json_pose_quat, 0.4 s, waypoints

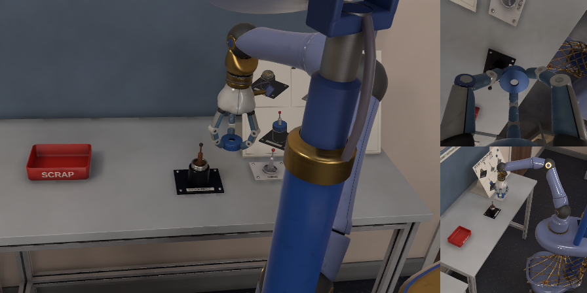R 517 -190 154, 1 1 -100, -86 51 0, 45, tips 0 -29 145, 27 16 146, -26 15 146. Camera -299 423 792, 68 -49 -54, -53 -84 8
{"arm": {"position": [0.517, -0.190, 0.154], "rotation": [0.006, -0.495, 0.869, 0.001], "gripper": 0.045, "thumb": [0.000, -0.029, 0.145], "index": [0.027, 0.016, 0.146], "middle": [-0.026, 0.015, 0.146]}}

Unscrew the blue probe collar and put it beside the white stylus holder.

{"arm": {"position": [0.470, -0.227, 0.091], "rotation": [0.004, -0.460, 0.888, 0.000], "gripper": 0.030, "thumb": [0.000, -0.002, 0.132], "index": [-0.008, -0.004, 0.124], "middle": [0.009, -0.005, 0.123]}}
